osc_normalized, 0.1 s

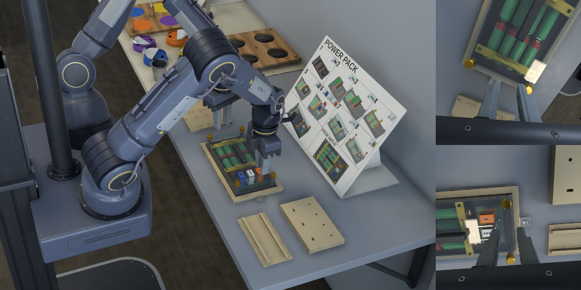R 472 -147 90, 0 0 -100, 0 -100 0, 24. L 446 75 91, 0 0 -100, -94 -35 0, 24. Base. Camera -120 -1261 1169, 30 72 -63, 93 -37 2

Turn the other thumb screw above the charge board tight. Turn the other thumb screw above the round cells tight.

[-0.020, 0.002, 0.003, 0.001, 0.000, 0.324, 0.56, 0.027, -0.003, 0.002, 0.001, 0.002, 0.317, 0.56, 0.000, 0.000, 0.000]
